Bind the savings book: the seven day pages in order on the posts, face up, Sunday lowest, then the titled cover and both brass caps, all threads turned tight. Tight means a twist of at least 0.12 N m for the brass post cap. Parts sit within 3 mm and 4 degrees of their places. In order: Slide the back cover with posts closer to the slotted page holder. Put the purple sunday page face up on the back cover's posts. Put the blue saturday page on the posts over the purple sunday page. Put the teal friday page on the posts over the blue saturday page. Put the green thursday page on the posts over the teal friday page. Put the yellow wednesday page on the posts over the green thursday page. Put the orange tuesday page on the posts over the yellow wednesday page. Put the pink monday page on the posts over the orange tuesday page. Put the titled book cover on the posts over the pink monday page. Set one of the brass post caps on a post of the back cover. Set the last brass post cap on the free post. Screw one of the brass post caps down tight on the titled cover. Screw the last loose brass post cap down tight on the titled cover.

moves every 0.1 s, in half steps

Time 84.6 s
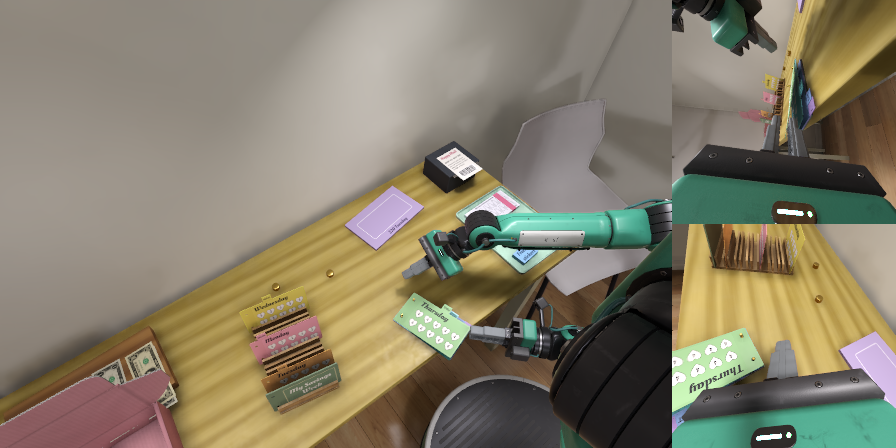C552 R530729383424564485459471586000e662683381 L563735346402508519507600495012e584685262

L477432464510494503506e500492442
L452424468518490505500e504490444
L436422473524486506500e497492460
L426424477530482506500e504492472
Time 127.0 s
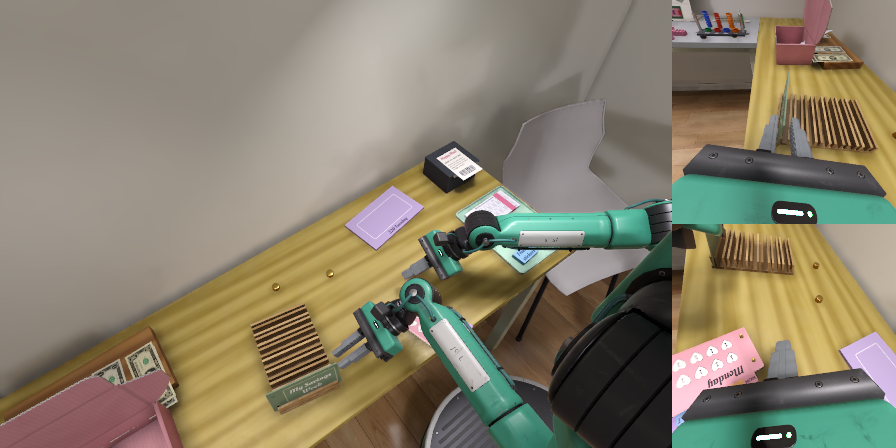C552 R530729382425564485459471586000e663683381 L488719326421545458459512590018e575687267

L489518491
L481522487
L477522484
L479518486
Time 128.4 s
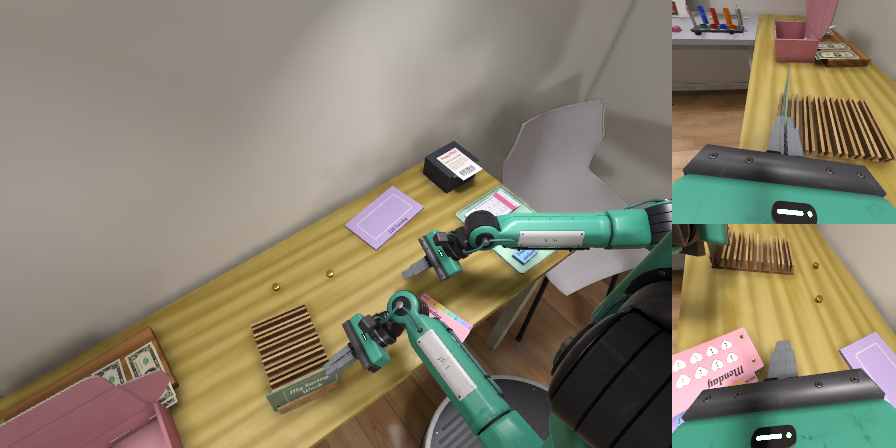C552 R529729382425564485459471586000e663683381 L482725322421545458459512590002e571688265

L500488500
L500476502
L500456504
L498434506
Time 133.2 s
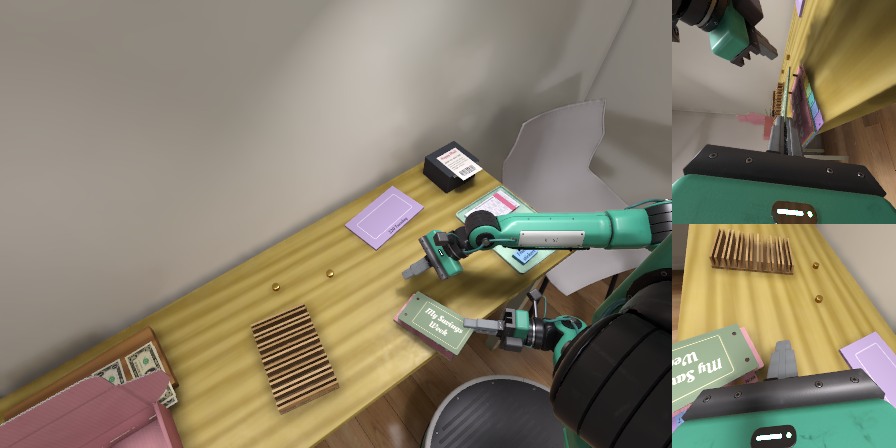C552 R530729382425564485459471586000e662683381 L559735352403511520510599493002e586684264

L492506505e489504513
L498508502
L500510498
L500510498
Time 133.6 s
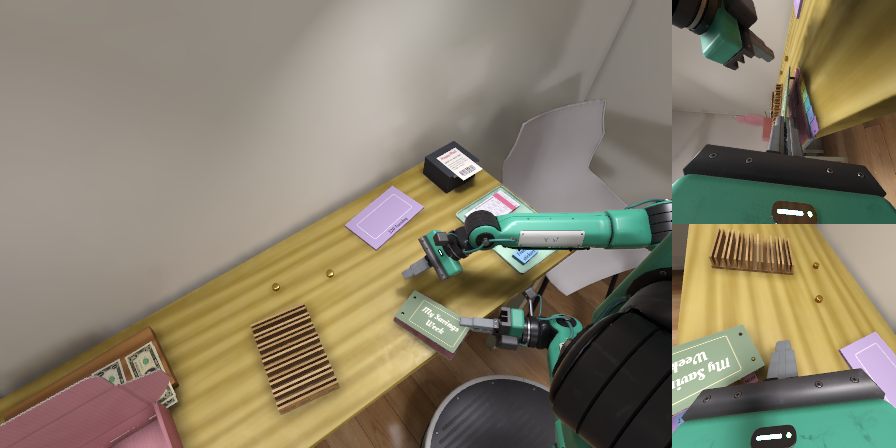C552 R530729382425564485459471586000e662683381 L558737353403511520510599493002e585685267

L500508498
L500504498500500498500
hold
L500498498
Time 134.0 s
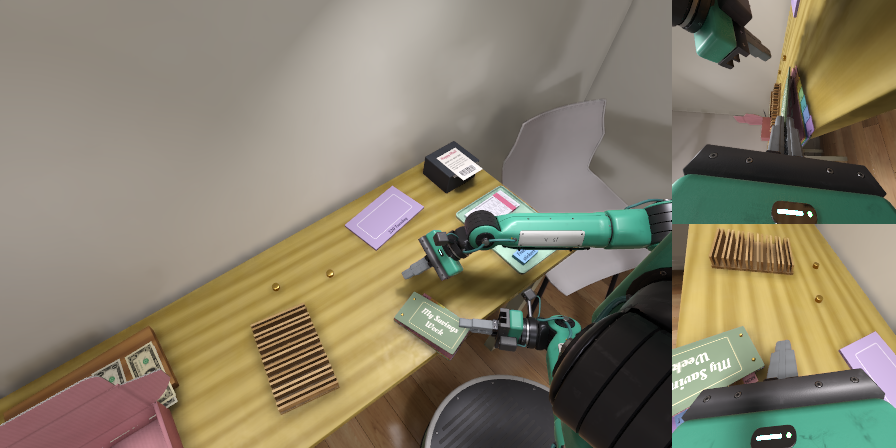C552 R530729382425564485459471586000e662683381 L558738353403512520510599493002e585685267

hold
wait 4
L500502498
L500504498500500500510e489504509
L500504498e487504507
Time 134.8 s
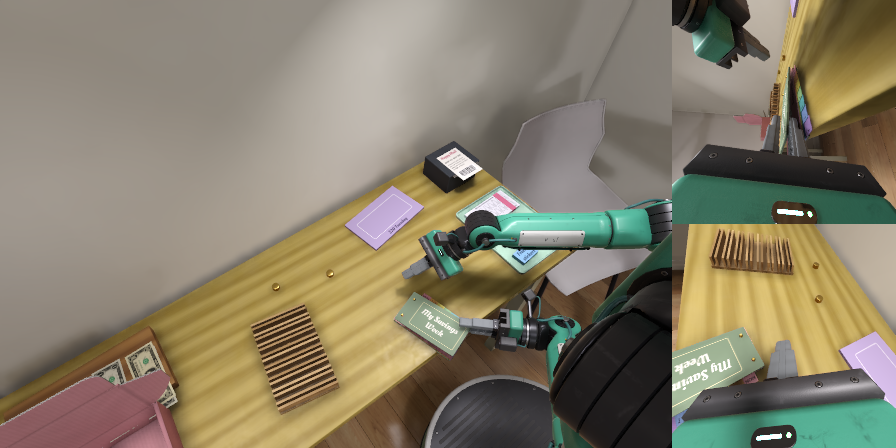C552 R530729383425564485459471586000e662682381 L558738353403512520510599493012e584685268

hold
hold
hold
hold
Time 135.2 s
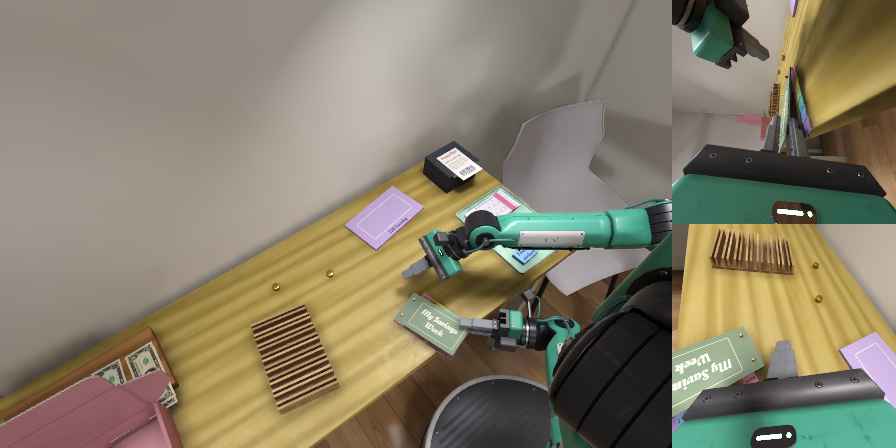C552 R530729382425564485459471586000e662683381 L558739353403512520510599492012e583685268

L509498491
L517496483
L526492474
L529484466
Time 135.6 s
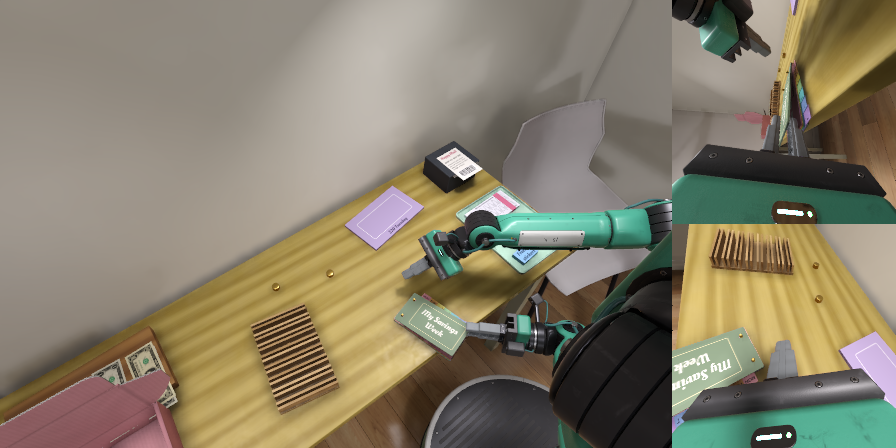C552 R530729383425564485459471586000e662683381 L561738350403512520510599492012e585685265

L521468461
L509456463
L500456470
L494464477
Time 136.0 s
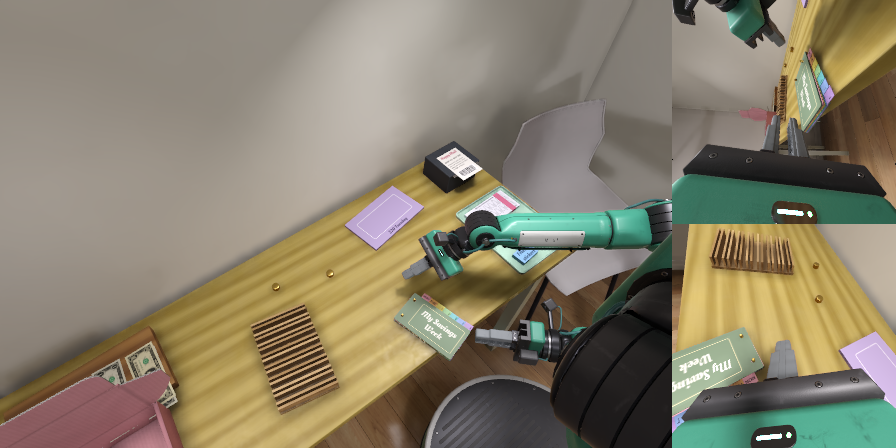C552 R530729382425564485459471586000e662683381 L564729342403512520511599492012e585683255

L495478490
L498492496500498502500
hold
hold
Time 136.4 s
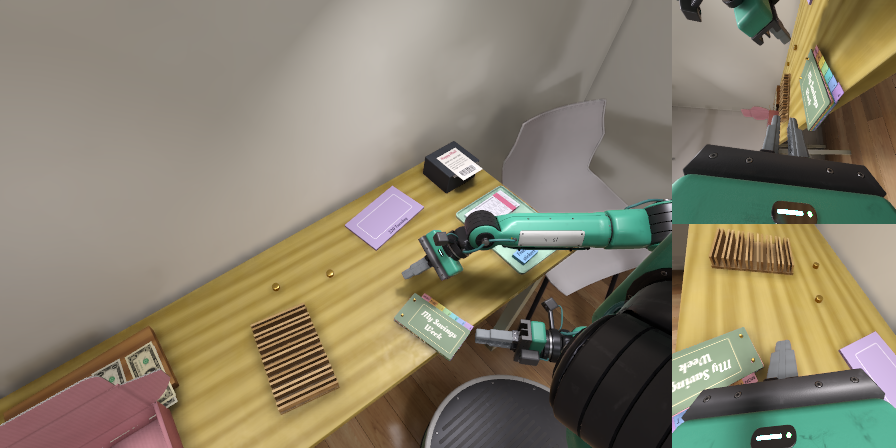C552 R530729383425564485459471586000e662683381 L564727342402511519510599492012e585683253

hold
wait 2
R508494507 L490498503504498498520
R517486519 L475498506510494495500
R531476536 L459498513519490493500
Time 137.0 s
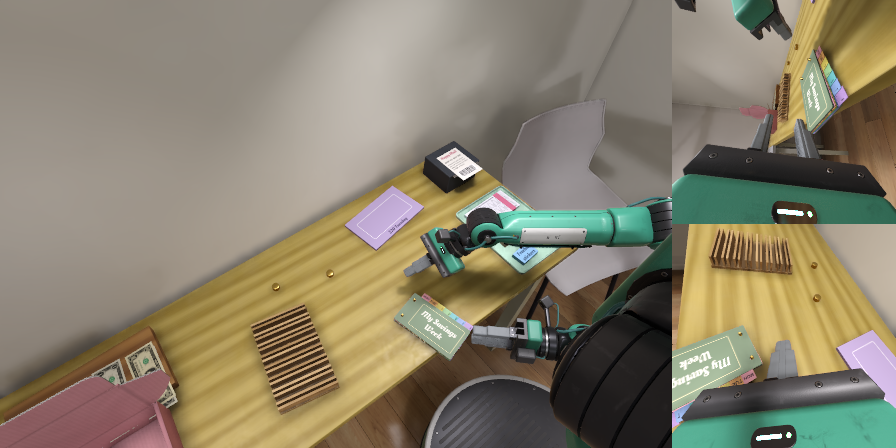C552 R531728385424564485459471586000e664682382 L561727343402512517512599496032e584683254

R544470551 L445498518523488492500
R548466558 L432498523527486488500
R544466553 L428496525531484486500
R533476539 L426498525531482488500
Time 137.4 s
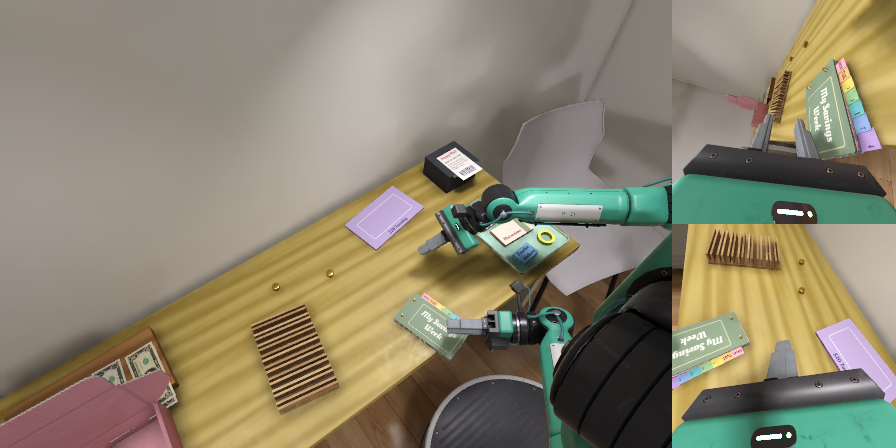C552 R540722395425564485459471586000e674677391 L549727347402517511518597515032e580685258

R520484522 L424498527531482488500
R507492509 L426498527531482486500
L424498527531482486500
L420500526531484486500
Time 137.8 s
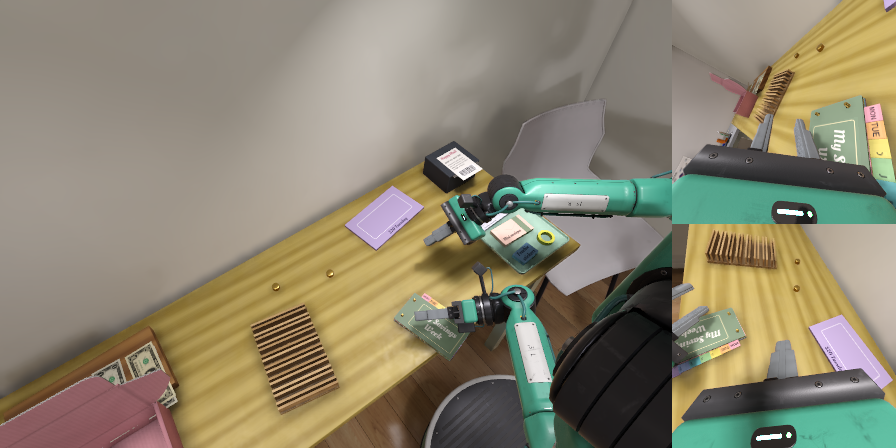C552 R544719400425564485459471586000e676675394 L530727355403526501523587543032e576687265

L420504526531484488500
R500498496 L418504528533482488500
L418504530531484488500
L418504530531484488500
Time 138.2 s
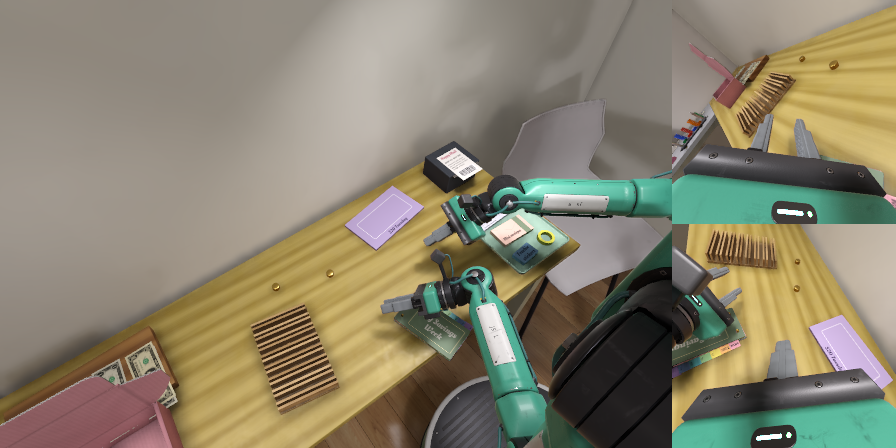C552 R544719400425564485459471586000e676675393 L511728361406535496523571566032e569688273

L418504530531484486500
L417504532531484486500
L417506532531482488500
L420510530531482488500
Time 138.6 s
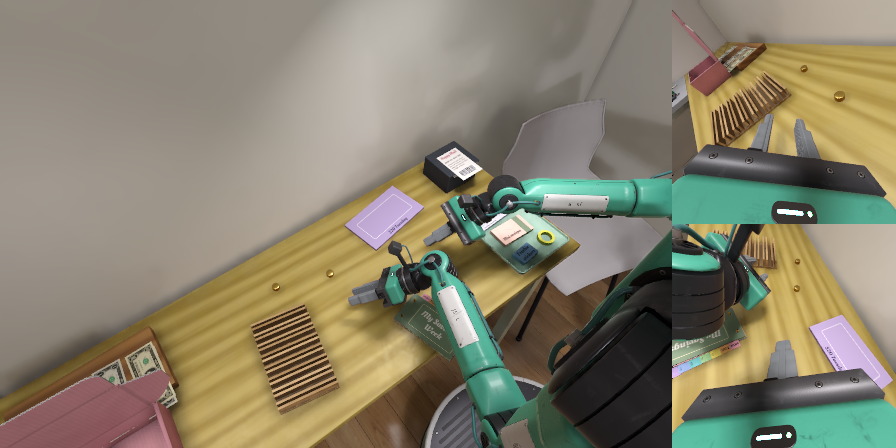C552 R544719400425564485459471586000e676675393 L493729369411545493519551584032e562688283

L419510532531484486500
L421512532531484486500
L421514532533482488500
L421514532531482488500
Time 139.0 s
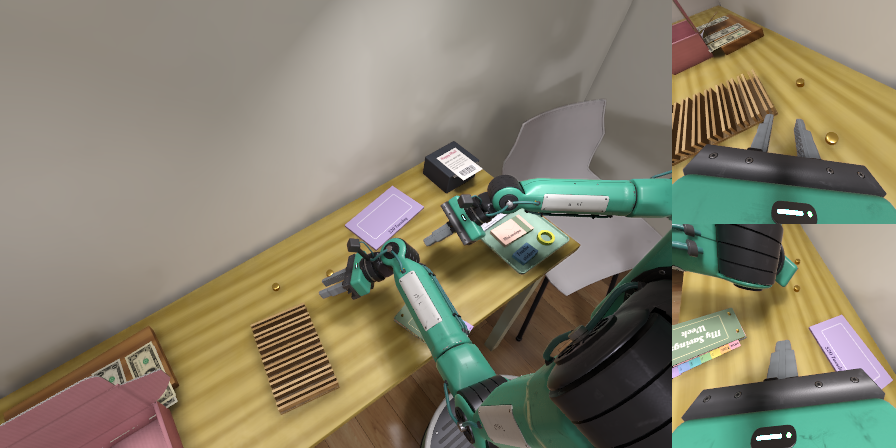C552 R544719400425564485459471586000e677675393 L475733376417555493510528596032e553686294

L423512535531484488500
L427512533529486488500
L436510527527486488500
L452506521521490491500
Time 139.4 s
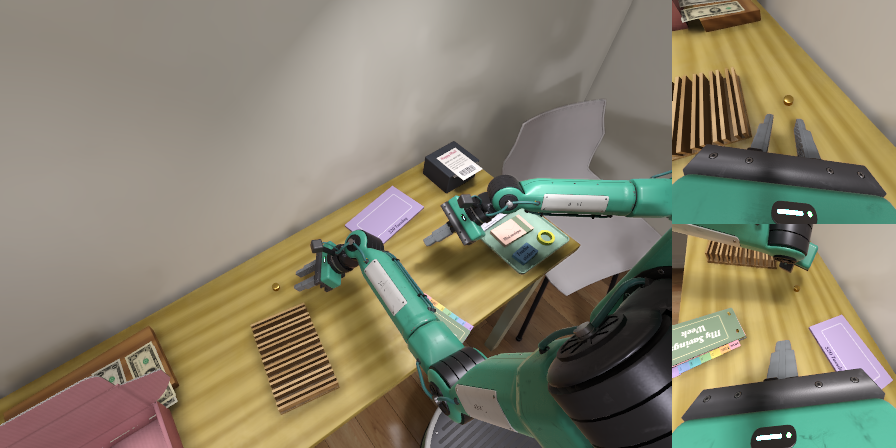C552 R544719400425564485459471586000e677675393 L459736384423563496499506600032e543682304

L469504512512494495500
L486502503506498498500
hold
L502498498500500500500
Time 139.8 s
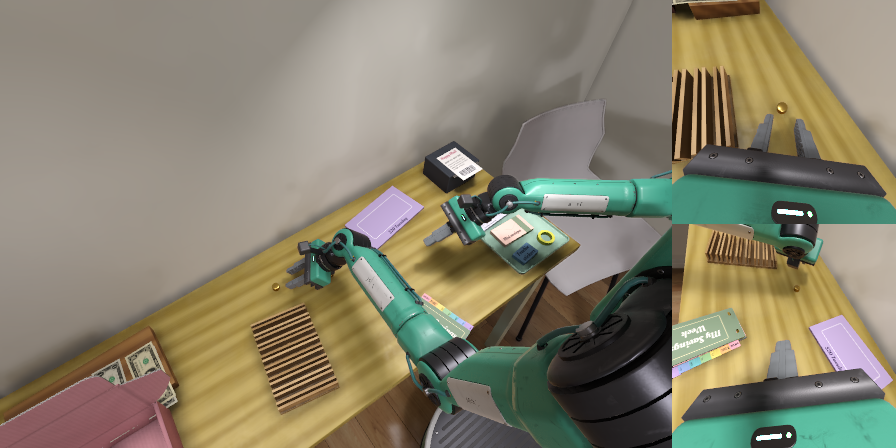C552 R544719400425564485459471586000e677675393 L455737385424565498497500600032e541681307

hold
hold
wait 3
L492502497
L480508495
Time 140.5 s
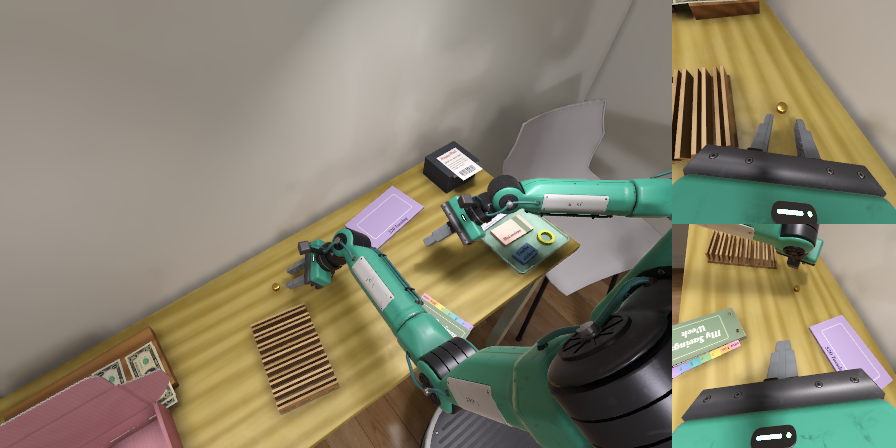C552 R544719400425564485459471586000e677675393 L454737385424565497497500600032e540681307

L465514491
L459518491
L460518493
L470516496
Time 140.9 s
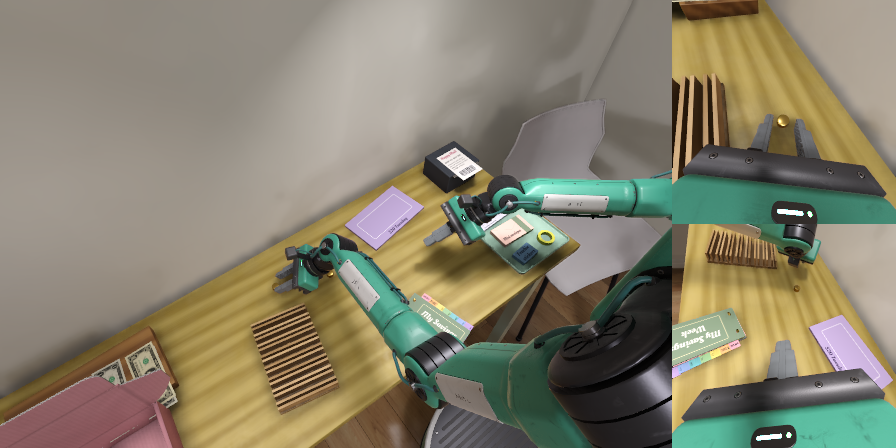C552 R544719400425564485459471586000e677675393 L446741384424565497496500600032e534679309

L480512497
L488506497
L494502498
L498498498
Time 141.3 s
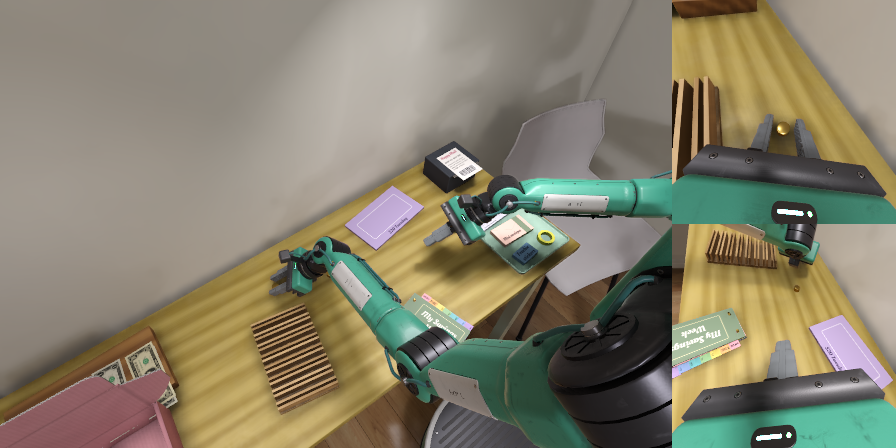C552 R544719400425564485459471586000e677675393 L443743384424565497496500600032e531677310

hold
hold
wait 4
L500502498
L498504498500500500468
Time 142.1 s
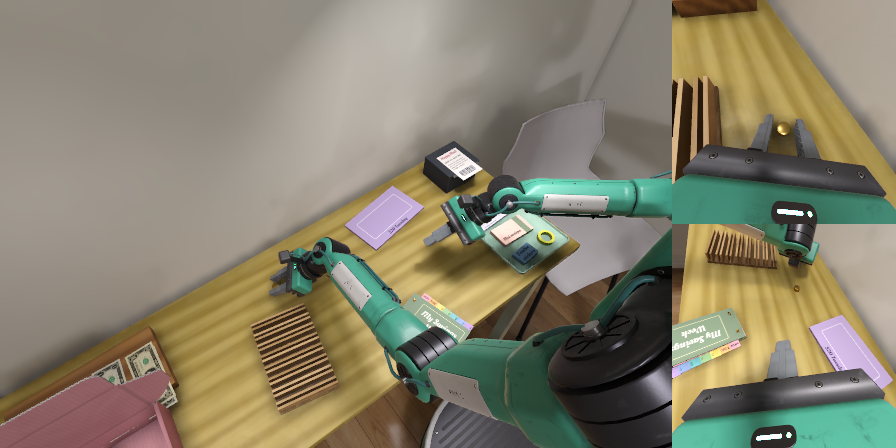C552 R544719400425564485459471586000e677675393 L442744384424565497496500600032e531677310

hold
hold
hold
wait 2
L506488498
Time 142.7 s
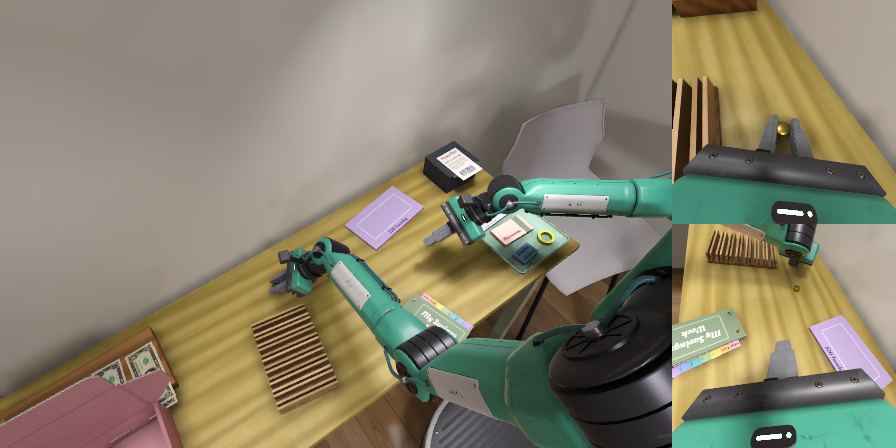C552 R544719400425564485459471586000e677675393 L442744384424565497496500600018e531677311

L514476499
L526466498500506500500
L539464493500512500500
R502498498 L553470490500520500500
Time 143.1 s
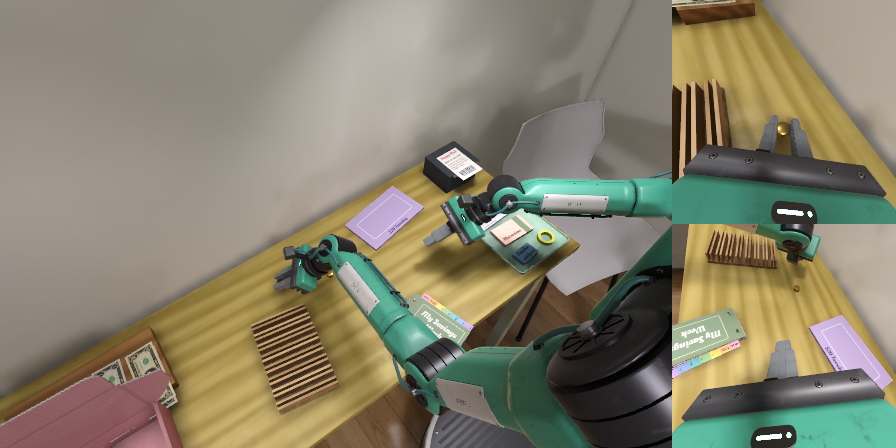C552 R544719400425564485459471586000e677675393 L446739384424566500500500600018e536681305

L567480489500526500500
L573488487500532502500
L577494486502538502500
L581496486502538500500e534518416
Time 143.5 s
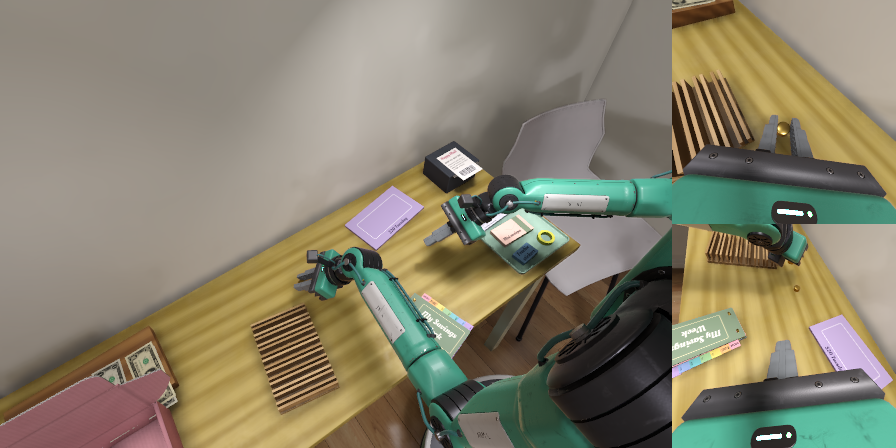C552 R544719400425564485459471586000e677675393 L463735381427565519525500597018e545687288

L583494486500538500500e528512420
L581494486500538500500e516506421
L581496484500538500500e508502420
L581496484500538500500e500498424
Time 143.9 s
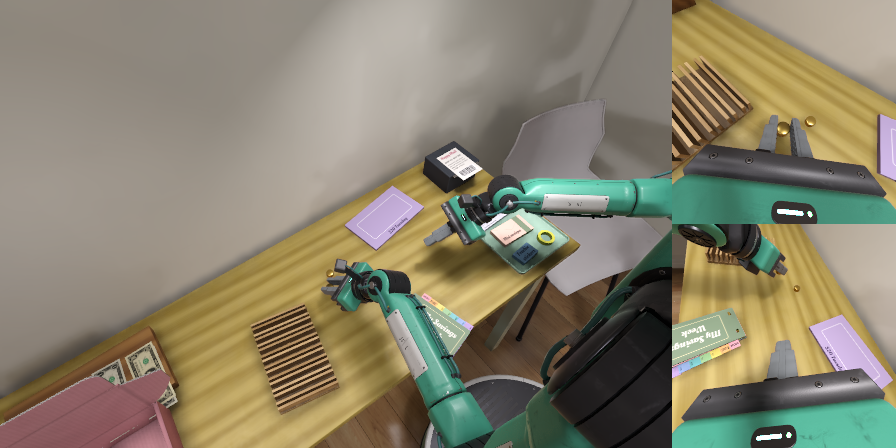C552 R544719400425564485459471586000e677675393 L482734378435565539552500585018e550688270

L581496484500538500500e491494427
L581496484500538500500e485490429
L581496484502538500500e479488434
L583496484502538498500e472486438
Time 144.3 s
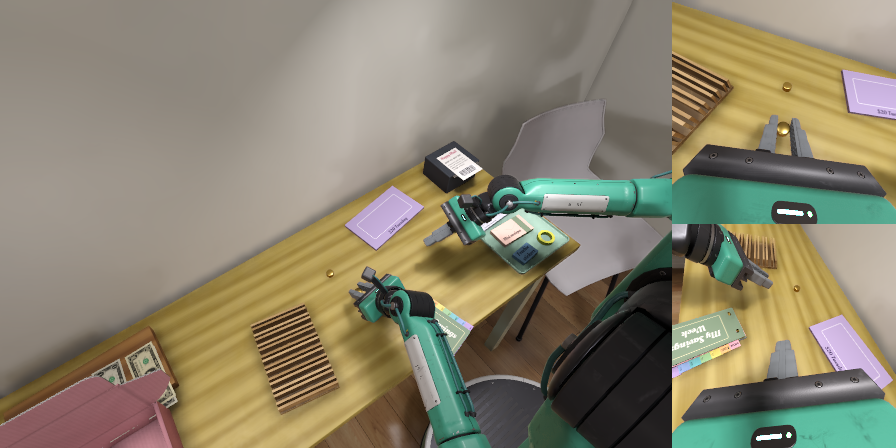C552 R544719400425564485459471586000e676675393 L500733375449565556574500567018e547686254

L586496482500538498500e468484444
L586496482500538500500e464480449
L584496482500538500500e459480457
L586496480500540500500e455480461
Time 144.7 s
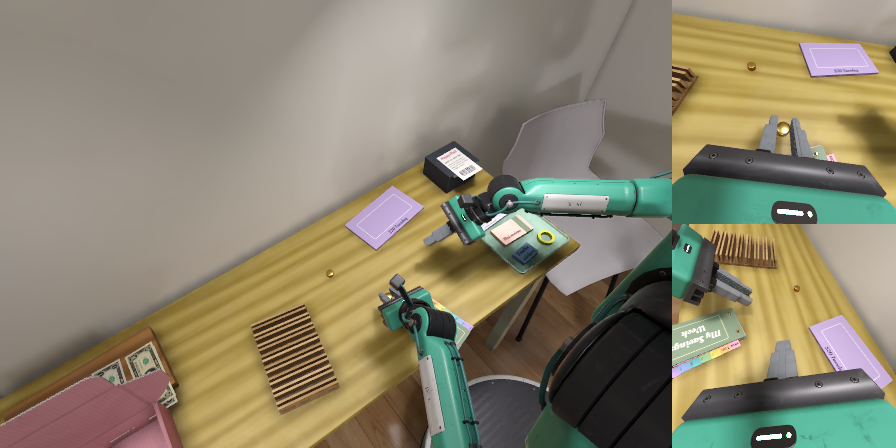C552 R544719400425564485459471586000e676675393 L516732372465565567589500546018e540682242

L582496482500538500500e454480469
L569502483500532500500
L555506486500526500500
L537510493500516500500
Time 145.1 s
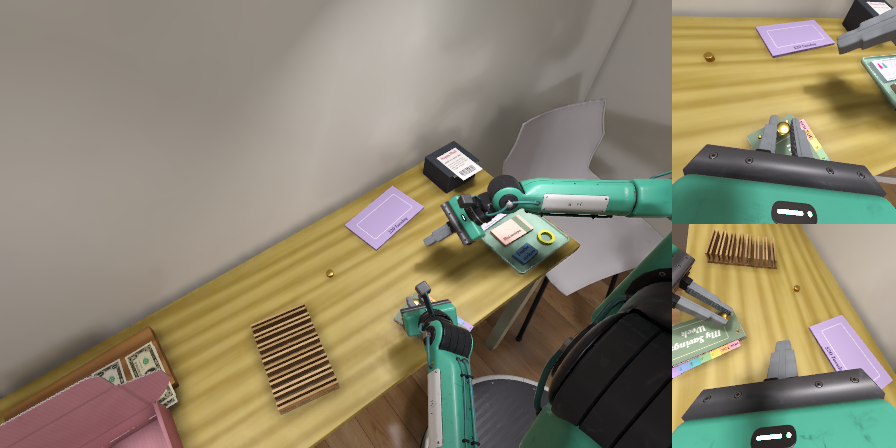C552 R544719400425564485459471586000e676675393 L534733368485565574598500519018e532679236

L518510497500508498500
L508506499
hold
hold
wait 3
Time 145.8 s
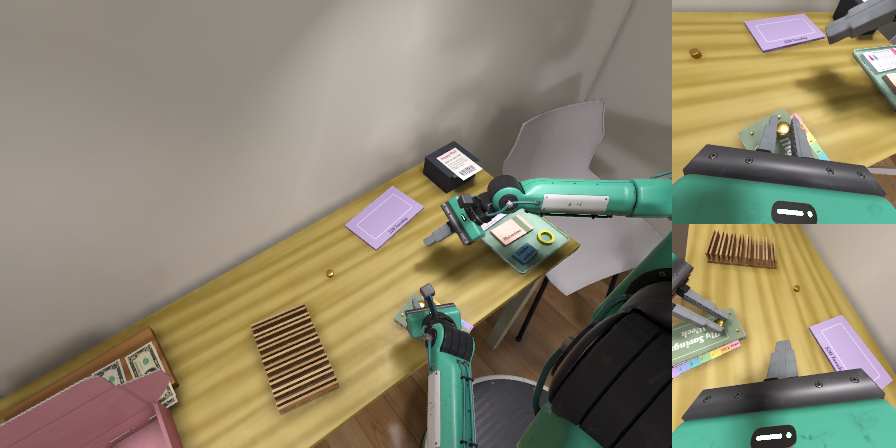C552 R544719400425564485459471586000e676675393 L536734367488565575599499516018e531678237

hold
L498502504
L495504512
L492504522
L488506525
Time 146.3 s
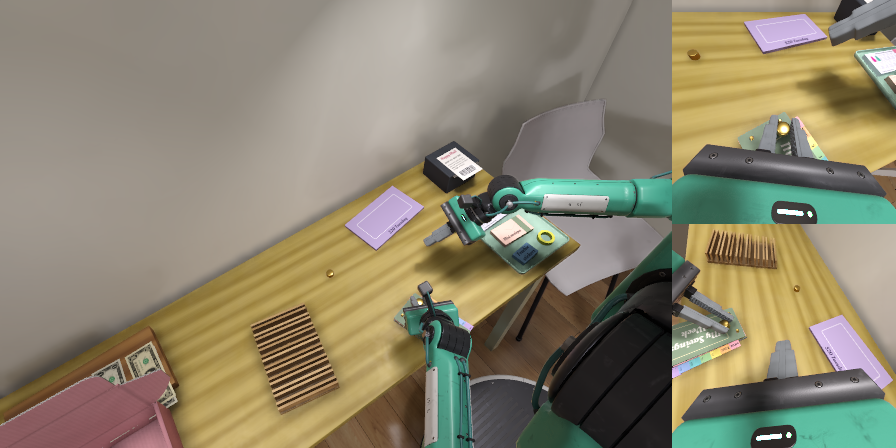C552 R544719400425564485459471586000e676675393 L535735370488565575599499516018e530679239

L490508521
L495508516
L499510508
L502508502
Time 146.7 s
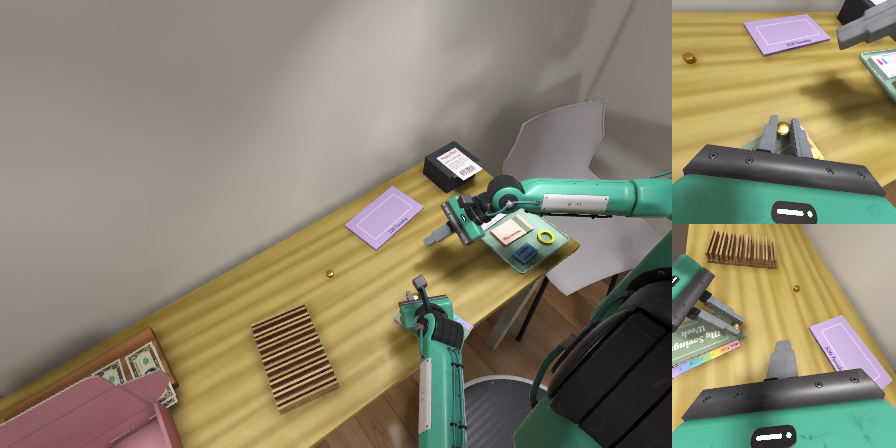C552 R544719400425564485459471586000e676675393 L533737374488565575599499516018e529680243

L502508500
L500508500e510504505
L500506502
L502504500
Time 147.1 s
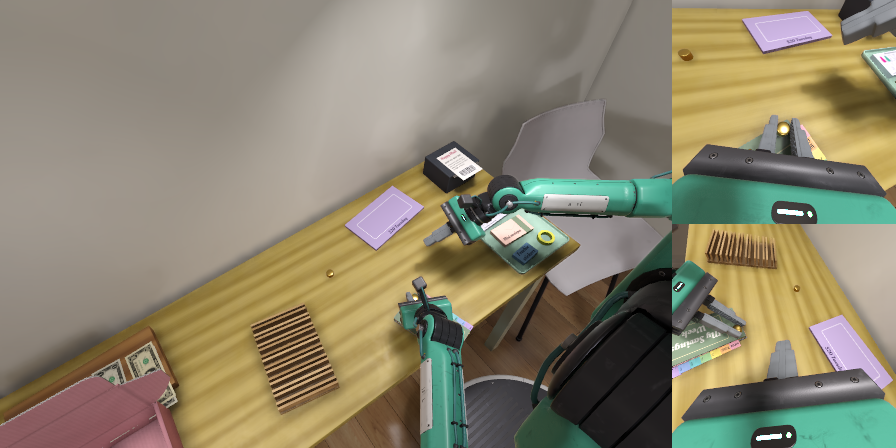C552 R544719400425564485459471586000e676675393 L533740375488565575599499516018e531681244

hold
L500500498500500502500
hold
hold
hold
hold
hold
L500500498500500502515
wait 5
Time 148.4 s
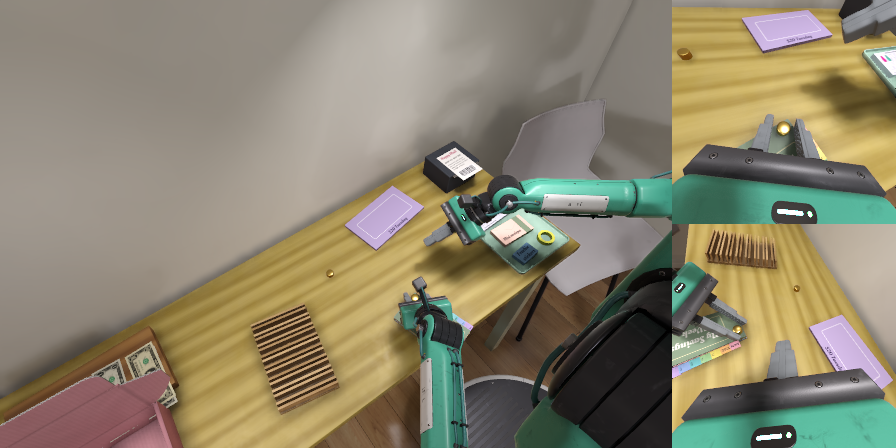C552 R544719400425564485459471586000e676675393 L533740375488566575599499516033e531681244

hold
hold
L500492500
L498480500
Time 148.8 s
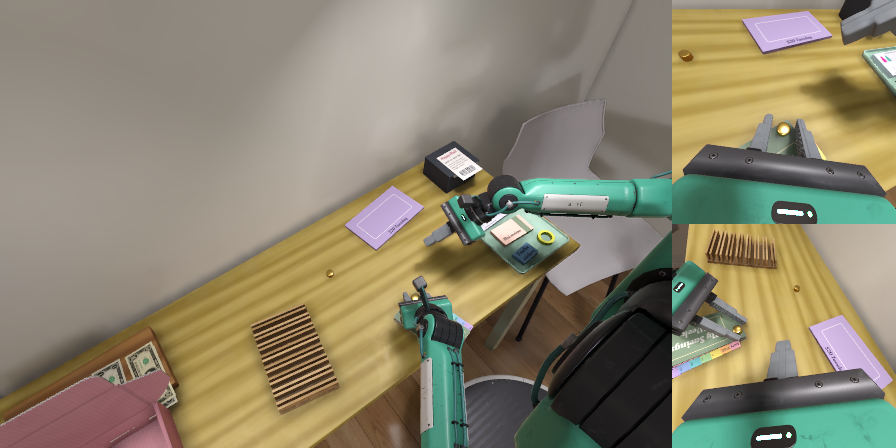C552 R544719400425564485459471586000e676675393 L533740375488565575599500516033e531681244

L484474503500494500500
L463474509500486500500
L439480518500478500500
L414492524500472500500
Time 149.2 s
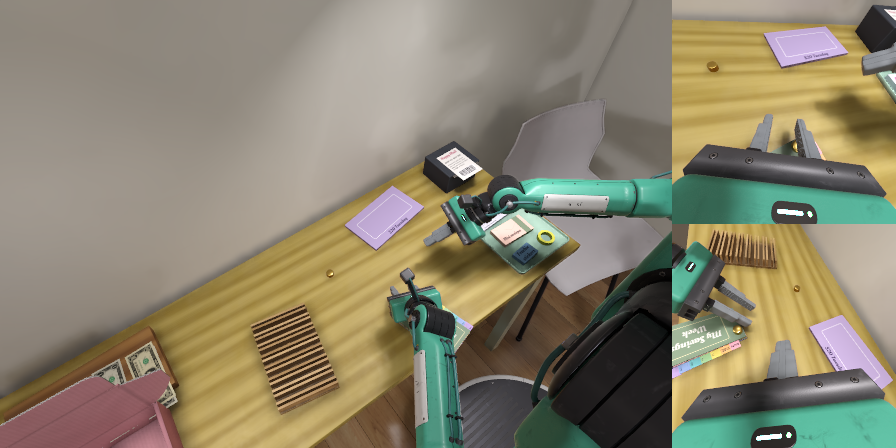C552 R544719400425564485459471586000e676675393 L523735378479566573596500528033e530681246

L400500527500466500500e523518540
L394504526500462500500e530520550
L398504525500462502500e524516556
L404504525500466502500e518514559
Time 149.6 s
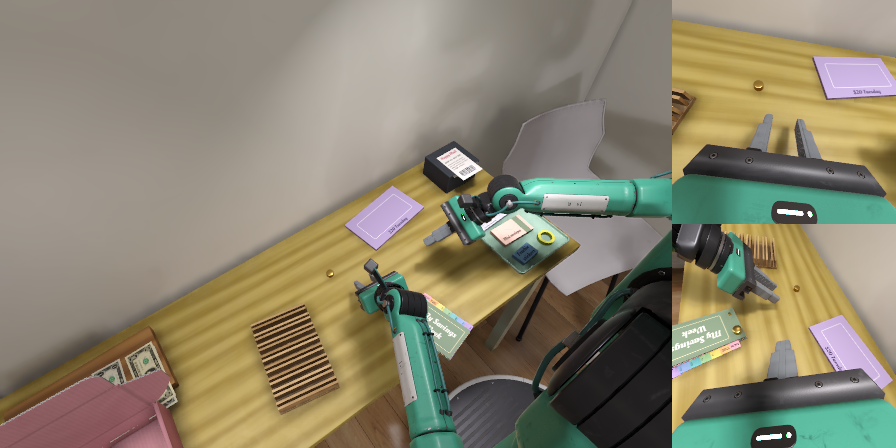C552 R544719400425564485459471586000e676675393 L503736383462566565586500550033e535685256

L416504520500470500500e514510557
L439502514500478500500e509506545
L463500507500486502500
L486498501
